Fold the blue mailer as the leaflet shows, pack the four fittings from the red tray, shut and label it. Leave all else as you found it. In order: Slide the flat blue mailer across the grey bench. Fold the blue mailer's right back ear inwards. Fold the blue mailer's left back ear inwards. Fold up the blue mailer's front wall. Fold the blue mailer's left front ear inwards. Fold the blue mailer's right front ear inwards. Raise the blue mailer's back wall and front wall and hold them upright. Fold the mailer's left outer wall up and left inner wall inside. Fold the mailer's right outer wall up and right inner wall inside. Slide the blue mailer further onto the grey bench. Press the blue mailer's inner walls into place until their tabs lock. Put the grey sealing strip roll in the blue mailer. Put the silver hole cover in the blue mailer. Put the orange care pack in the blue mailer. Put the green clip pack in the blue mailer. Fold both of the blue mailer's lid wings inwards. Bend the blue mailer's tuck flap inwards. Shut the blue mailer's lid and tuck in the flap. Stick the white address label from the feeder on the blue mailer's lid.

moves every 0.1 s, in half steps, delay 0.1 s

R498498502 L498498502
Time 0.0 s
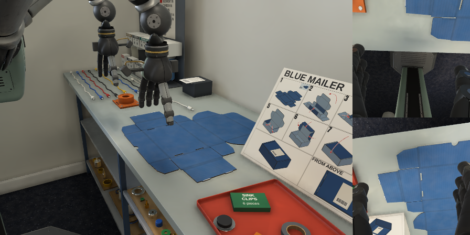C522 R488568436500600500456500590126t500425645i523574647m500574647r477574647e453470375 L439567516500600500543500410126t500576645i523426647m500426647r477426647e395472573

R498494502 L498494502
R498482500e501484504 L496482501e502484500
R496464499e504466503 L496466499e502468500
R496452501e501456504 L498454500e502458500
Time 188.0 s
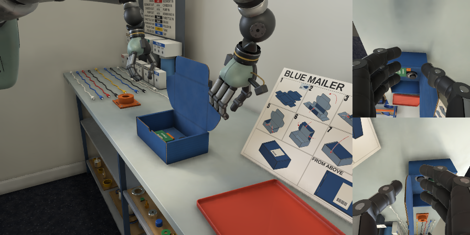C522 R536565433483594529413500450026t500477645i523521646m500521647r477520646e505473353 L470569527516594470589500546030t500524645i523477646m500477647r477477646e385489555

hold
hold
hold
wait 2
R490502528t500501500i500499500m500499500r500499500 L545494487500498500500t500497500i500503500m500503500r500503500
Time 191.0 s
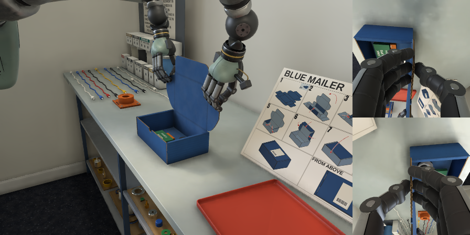C522 R531566447483594529413500451000t500492645i523505645m500507647r477505646e506475363 L495567513516594470588500548000t500510644i523495646m500494646r477495646e409487545

Rt500522487i500492496m500485493r500488494 Lt500475485i500515493
Rt500524485i500491495m500484492r500486493 Lm500513494
Rt500527483i500490495m500482491r500485492
hold
R496498498499504502500 L496498498500494500500
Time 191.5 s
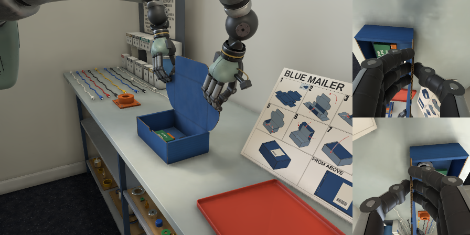C522 R531566447484594529413500451000t500492644i523505645m500507647r477505646e506475363 L495567513516594470588500548000t500509644i523495646m500495646r477496646e409487545

R491498495496526507500 L494498495496474507500
R485498494493548514500 L488498492493454514500
R483498493491556518500t500524486i500491497m500483492r500486494e503512495 L486498488491446518500
R483498493491558518500t500525485r500485493e502510492 L484498487491442518500
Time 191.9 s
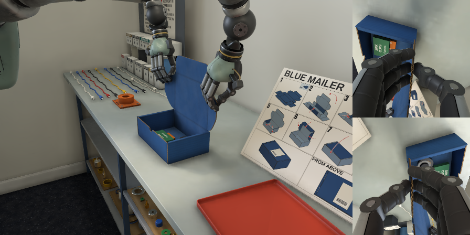C522 R529566447483594530404491473000t500492644i523504645m500507647r477506646e507476361 L493567512516594470574509567000t500509644i523496646m500495646r477495646e409488546

R480498494491558518500t500526484i500492497m500482491r500483492 L485498485491440518500
R478500495491558518500r500482491 L486498484489440517500i500512494m500512494r500518492
R479500498492560516500i500494497 L486500484490442515500
R479500498492560516500 L487500482492442516500e496502503
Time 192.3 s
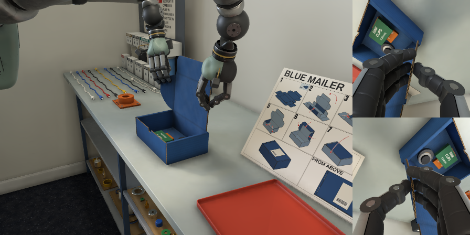C522 R525566447484594531404478517000t500493644i523503645m500507647r477507647e507479358 L491567508518594470536522590000t500509644i523498645m500495646r477493647e407492547

R478502500493560514500 L488500480493440514500i500510495r500520490e494490503
R478502502495562513500i500496498m500481490r500480490 L490502479492438512500e491498504
R478502504495562513500e502516492 L493502478490438511500
R478502507497562514500e502510496 L495502479490438511500
